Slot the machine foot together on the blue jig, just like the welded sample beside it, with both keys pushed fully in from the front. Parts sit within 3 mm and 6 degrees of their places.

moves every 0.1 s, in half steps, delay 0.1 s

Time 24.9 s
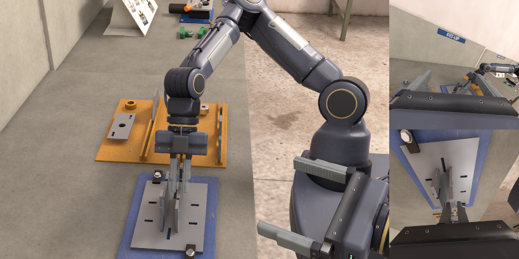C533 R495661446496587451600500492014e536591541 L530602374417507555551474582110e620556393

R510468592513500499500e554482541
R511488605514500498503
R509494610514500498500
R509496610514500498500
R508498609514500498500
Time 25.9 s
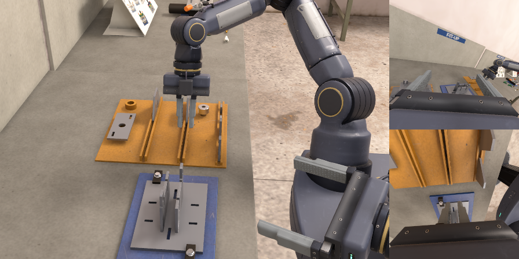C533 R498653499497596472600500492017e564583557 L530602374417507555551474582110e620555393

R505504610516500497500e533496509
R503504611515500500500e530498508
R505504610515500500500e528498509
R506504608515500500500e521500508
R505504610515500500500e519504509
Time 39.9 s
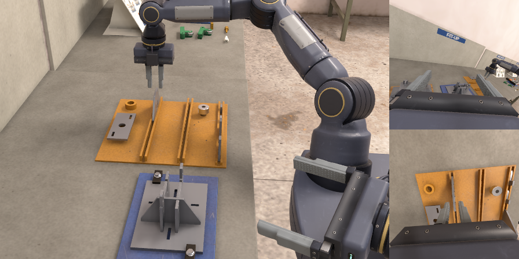C533 R475659563501600500600499492021e553597560 L530602374417507555551474582110e620556393

hold
hold
R504518498
R504538498501500502500
R503540501
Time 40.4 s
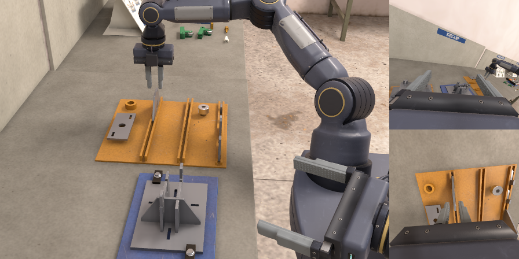C533 R475661562501600500600499492021e553597560 L530602374417507555551474582110e620556393

R502528499
R502514499
R502504499
R502498499
R501498497500500500479
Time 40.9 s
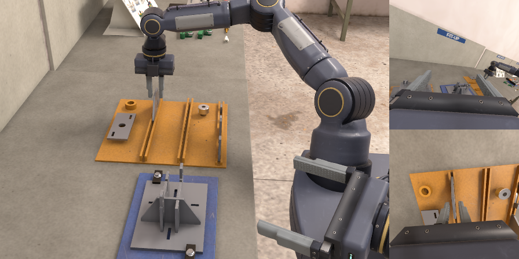C533 R475668563500600500600500492021e553599562 L530602374417507555551474582110e620556393

hold
R502498499
hold
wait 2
R502494499
R503476497
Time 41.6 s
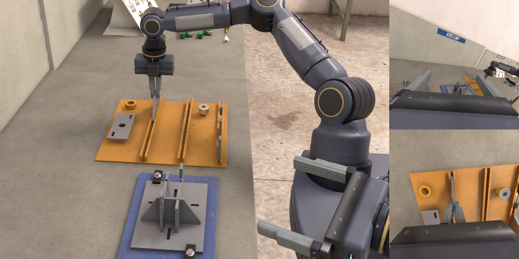C533 R475668562500600500600500492005e553599562 L530602374417507555551474582110e620556393

R501452488500504500500
R500432467500516500500e500472485
R496422444500528500500e496466478
R497418431500534500500e493460470
R496418425500536500500e491458467
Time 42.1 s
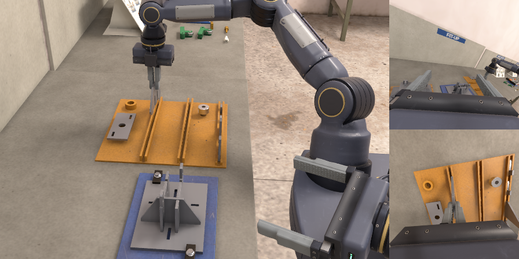C533 R474654555500600500598500478005e552592557 L530602374417507555551474582110e620556393

R500428423500536500500e492462468
R503434417500538500500e494464468
R513454413500536500500
R519470403500538500500
R524484399500538500500
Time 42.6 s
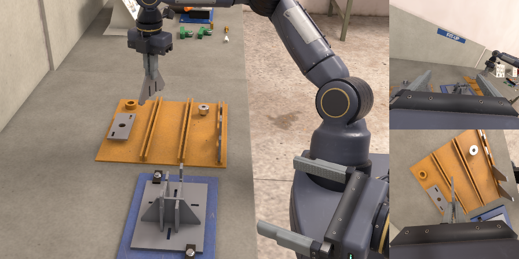C533 R475638533500600500585500447005e552582549 L530602374417507555551474582110e620556393

R526492398500536500500
R528494394500536500500e497478475
R530494394500538500500e493482475
R529492396498538501500
R527492397498538501500
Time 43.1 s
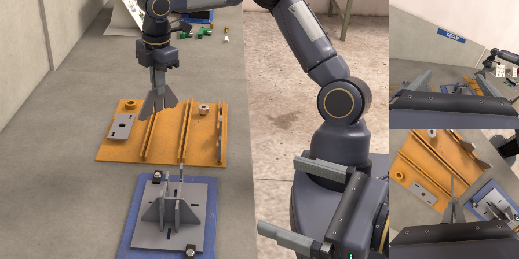C533 R481637509500600501565501424005e551577543 L530602374417507555551474582110e620555393

R527494397500538500500
R528494394500538500500
R528494394500538500500
R528492394498538501500e475494454
R525494401498536501500
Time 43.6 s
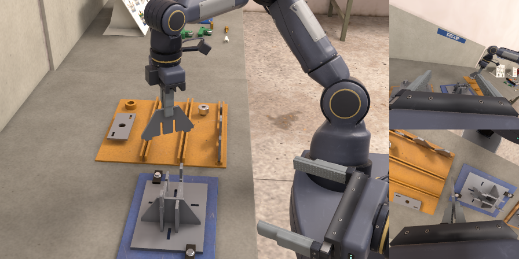C533 R488636481500600501535501406005e547572532 L530602374417507555551474582110e620555393

R519496403498536501500
R510502407500536500500
R503516417500534500500
R498538448500530500500
R500552480498524501500e478516490
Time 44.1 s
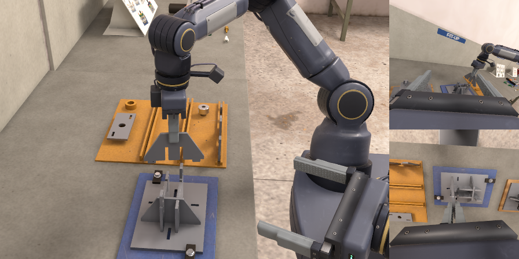C533 R492638456500600501503501400005e539572518 L530602374417507555551474582110e620556393

R503544501
R503526503
R503508501500500500500
hold
hold
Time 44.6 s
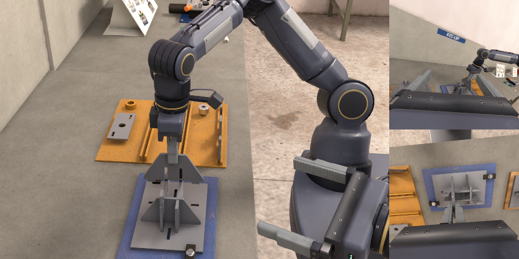C533 R491647453500600500492500400005e536575516 L530602374417507555551474582110e620556393

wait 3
R502498504
hold
hold
R503496501
hold
hold
R503498503
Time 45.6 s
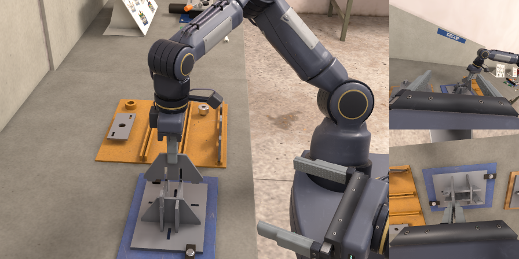C533 R491647454500600500492500400005e536575517 L530602374417507555551474582110e620556393

R503500505501502502500
R503502505
R503506503
R503516501
R503524501
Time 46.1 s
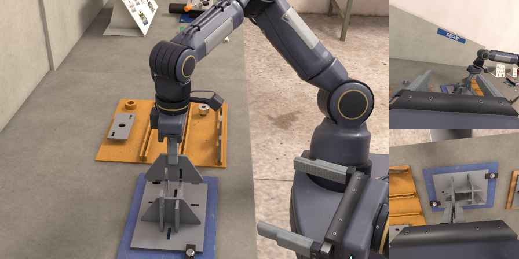C533 R492649455499600500492500400005e536574517 L530602374417507555551474582110e620556393

R503530501
R503532501
R503534501
R503534501
R503534501
